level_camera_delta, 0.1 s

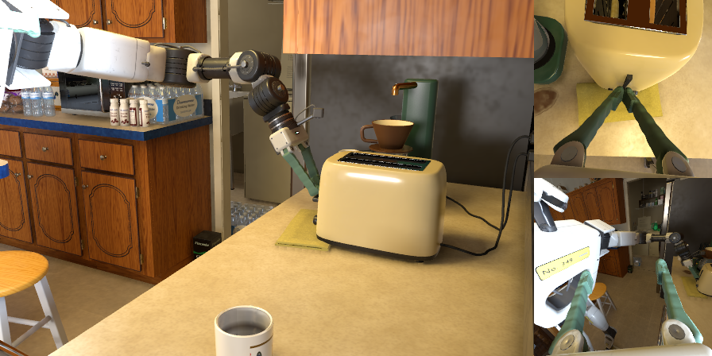R -390 -17 712, -3 7 100, 100 -5 3, 124. L 120 339 1140, 46 84 -27, -51 0 -86, 0. Camera 443, 0 26 96, 100 -1 0

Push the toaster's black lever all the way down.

R500500500 L500502500
